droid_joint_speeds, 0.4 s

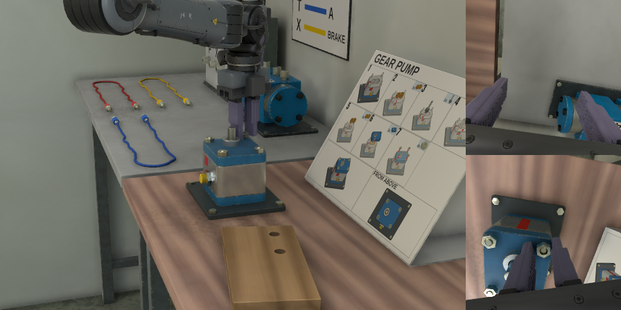R joints 5 -3 -36 78 -5 -83 112, 375 5 123, 0 0 -100, 94 34 0, 25. L joints 8 0 6 90 -3 -98 -2, 479 282 215, 0 0 -100, 0 100 0, 94. Torso joints 744. Base. Camera -37 -1259 500, 28 91 -31, 96 -29 0

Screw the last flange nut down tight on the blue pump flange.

[0.17, 0.07, 0.04, -0.12, -1.12, 0.05, -1.04, 0.74, 0.00, 0.00, 0.00, -0.01, 0.00, 0.01, 0.00, 0.00, 0.002, 0.000, 0.000, 0.000]
